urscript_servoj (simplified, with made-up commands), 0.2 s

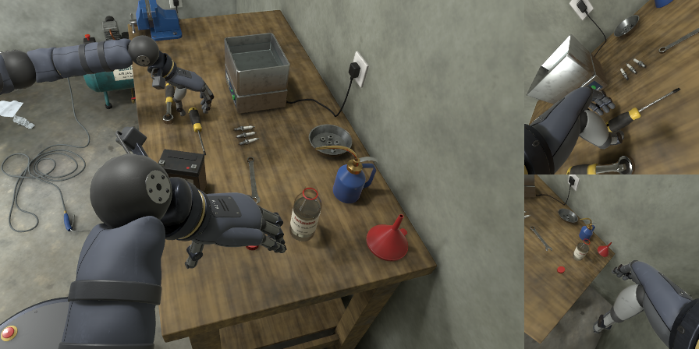R joints 102 61 -75 120 -104 90 -122, 495 -237 298, 0 0 -100, 100 0 0, 96, tips 15 -12 123, 21 106 124, 4 106 125, -13 107 122, -28 104 102. L joints 46 52 -41 86 55 -62 13, 629 351 47, -1 0 -100, -99 15 0, 48, tips 15 -15 124, 21 -79 126, 4 -78 125, -12 -78 122, -27 -80 109. Torso joints 599. Camera 388 -506 791, 32 57 -76, 90 -44 4
right: servoj([1.7754, 1.0646, -1.3064, 2.1021, -1.8144, 1.5686, -2.1321])
right: rq_move(0)
right: set_thumb([0.015, -0.012, 0.123])
right: set_index([0.021, 0.106, 0.124])
right: set_middle([0.004, 0.106, 0.125])
right: set_ring([-0.013, 0.107, 0.122])
right: set_little([-0.028, 0.104, 0.102])
left: servoj([0.7958, 0.9016, -0.7219, 1.4972, 0.9681, -1.0846, 0.2342])
left: rq_move(127)
left: set_thumb([0.015, -0.015, 0.124])
left: set_index([0.021, -0.079, 0.126])
left: set_middle([0.004, -0.078, 0.125])
left: set_ring([-0.012, -0.078, 0.122])
left: set_little([-0.027, -0.080, 0.109])
set_torso([0.599])

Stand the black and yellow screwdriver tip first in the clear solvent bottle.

right: servoj([1.7741, 1.0657, -1.3069, 2.1034, -1.8155, 1.5673, -2.1317])
left: servoj([0.7748, 0.8963, -0.7529, 1.4723, 0.9564, -1.0270, 0.2373])
left: rq_move(149)
left: set_thumb([0.015, -0.019, 0.124])
left: set_index([0.021, -0.073, 0.126])
left: set_middle([0.004, -0.073, 0.125])
left: set_ring([-0.012, -0.073, 0.122])
left: set_little([-0.027, -0.075, 0.109])
